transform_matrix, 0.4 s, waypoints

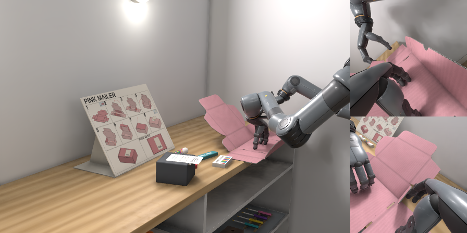R 539 -257 918, -9 25 -97, 94 33 0, 69, tips 17 4 124, 27 88 125, 6 90 125, -16 90 121. L 505 -57 869, 4 -1 -100, 3 100 -1, 70, tips 17 -4 124, 27 -89 125, 6 -90 125, -16 -90 121. Base. Camera -144 1748 1406, 50 -84 -22, -86 -52 2
right matrix: -0.322 0.943 -0.086 0.539 0.910 0.333 0.247 -0.257 0.262 0.001 -0.965 0.918; gripper: 0.069; thumb: 0.017 0.004 0.124; index: 0.027 0.088 0.125; middle: 0.006 0.090 0.125; ring: -0.016 0.090 0.121
left matrix: -0.999 0.026 0.040 0.505 0.026 1.000 -0.009 -0.057 -0.041 -0.008 -0.999 0.869; gripper: 0.070; thumb: 0.017 -0.004 0.124; index: 0.027 -0.089 0.125; middle: 0.006 -0.090 0.125; ring: -0.016 -0.090 0.121
base: 0.000 0.000 0.000

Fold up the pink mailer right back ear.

right matrix: -0.389 0.920 -0.048 0.546 0.913 0.392 0.114 -0.223 0.124 0.000 -0.992 0.919; index: 0.027 0.089 0.124; middle: 0.006 0.089 0.125
left matrix: -0.999 0.024 0.035 0.505 0.024 1.000 -0.005 -0.055 -0.035 -0.004 -0.999 0.859; thumb: 0.018 -0.004 0.123; index: 0.028 -0.091 0.125; ring: -0.017 -0.090 0.121
